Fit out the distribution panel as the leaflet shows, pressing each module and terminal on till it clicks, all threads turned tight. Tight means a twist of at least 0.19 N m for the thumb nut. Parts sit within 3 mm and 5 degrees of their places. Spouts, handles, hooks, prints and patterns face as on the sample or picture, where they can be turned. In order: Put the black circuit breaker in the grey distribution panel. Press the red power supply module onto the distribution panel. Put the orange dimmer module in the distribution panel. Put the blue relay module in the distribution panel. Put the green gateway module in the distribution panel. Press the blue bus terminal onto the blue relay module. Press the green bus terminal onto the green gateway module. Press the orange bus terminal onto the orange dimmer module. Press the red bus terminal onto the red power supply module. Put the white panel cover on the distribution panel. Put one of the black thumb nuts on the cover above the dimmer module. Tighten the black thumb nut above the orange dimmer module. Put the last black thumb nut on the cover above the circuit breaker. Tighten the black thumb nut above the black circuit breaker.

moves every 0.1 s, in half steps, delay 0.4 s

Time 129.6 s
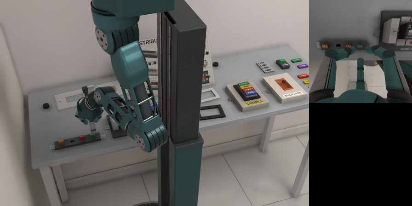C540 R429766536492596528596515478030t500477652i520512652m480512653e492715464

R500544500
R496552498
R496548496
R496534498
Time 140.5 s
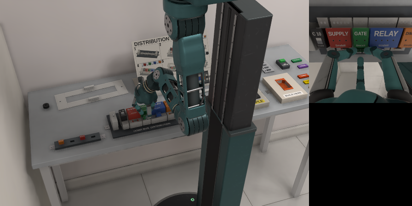C540 R485772558498600510597504476020t500482652i516509652m484509652e528720486

Rt500504500i496498500m504498500
Rt500504500i496498500m504498500
Rt500504500i496498500m504498500
R502502498t500504500i496498500m504498500
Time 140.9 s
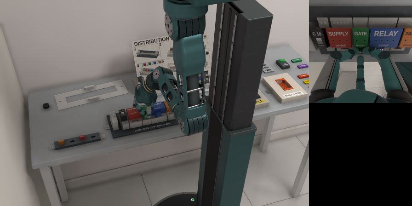C540 R485772558498599510597505476011t500487652i512507652m488507652e528720487

R500506498t500504500i496498500m504498500
R500510498t500504500i496497500m504497500
R500512500t500504498i495497497m505497497
R500514500t500508496i491495494m510495494
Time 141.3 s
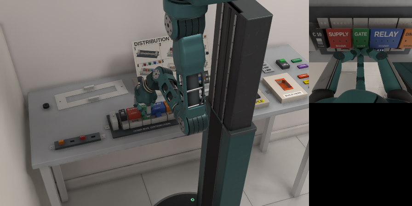C540 R485773558497599510597505476002t500492652i508505653m492505653e528720486

R500518500498500500500t500520487i476486481m525486481
R502522498498500500500t500530479i465480467m536479467
R502526498t500532476i462478462m538478461
R502528498i463479464
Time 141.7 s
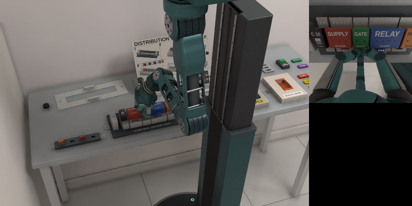C540 R485774558497599511597505476000t500493653i507504652m493504653e528720486

hold
R502528496
hold
hold
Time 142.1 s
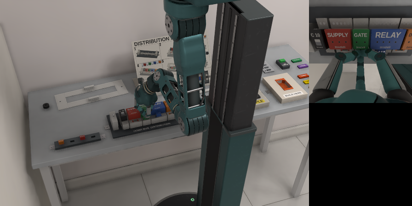C540 R485774558496599511597507476000t500495651i505503651m494503652e528720486

R502516496
R502504496
R502494496
R502482496i463479463m537479462
R502472498
R500470498502500500500t500531477i464479464m536479463
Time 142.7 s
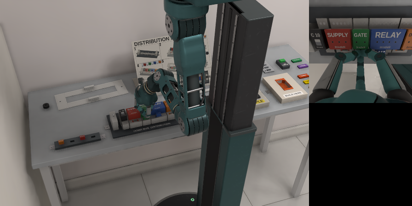C540 R485774558496599510597506476000t500494651i505503651m495503652e528720486

R485476487508502501500t500521485i473485476m527485475
R468482476514502501500t500500496i496497494m505497493
R459490465520500504500t500484501i513507501m487507500
R459494463523500506500t500483501i515509501m485508501
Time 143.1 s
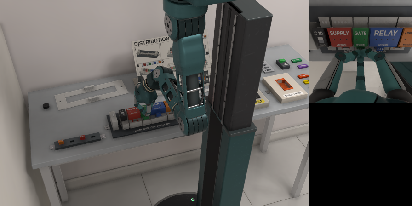C540 R485770557497599510597505476000t500494652i505503651m495503652e528720486

R470496468519500507500
R478496480513498507500
hold
R494502498
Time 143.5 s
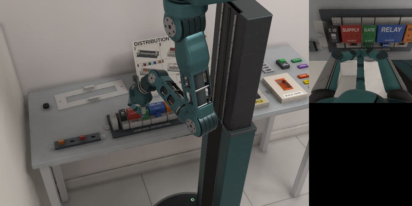C540 R478767552495597523597510476015t500482652i513508651m487508651e539717483

hold
hold
hold
B506500500
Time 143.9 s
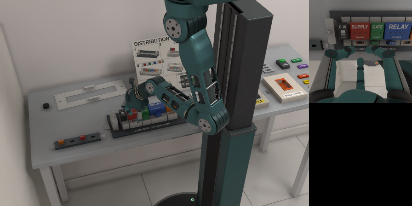C540 R475767549492596528596515478031t500476652i521512652m480512652e544716484

B516500500
B529500500
B540500500
R492502497 B550500500
